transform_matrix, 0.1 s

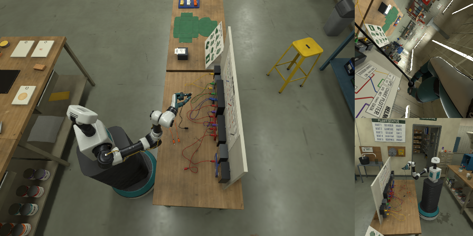R 648 -113 575, 100 -1 -4, 0 100 -2, 2, tips 13 35 124, 16 60 126, 6 45 62, -10 43 56, -22 42 51. Base. Camera 326 -703 1562, 17 44 -88, 89 -45 -5
matrix: -0.045 0.004 0.999 0.648 -0.017 1.000 -0.005 -0.113 -0.999 -0.017 -0.045 0.575; gripper: 0.002; thumb: 0.013 0.035 0.124; index: 0.016 0.060 0.126; middle: 0.006 0.045 0.062; ring: -0.010 0.043 0.056; little: -0.022 0.042 0.051
base: 0.000 0.000 0.000

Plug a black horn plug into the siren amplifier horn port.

matrix: -0.156 0.033 0.987 0.601 -0.033 0.999 -0.039 -0.155 -0.987 -0.039 -0.155 0.549; gripper: 0.000; thumb: 0.021 0.071 0.106; index: 0.023 0.023 0.105; little: -0.021 0.041 0.052
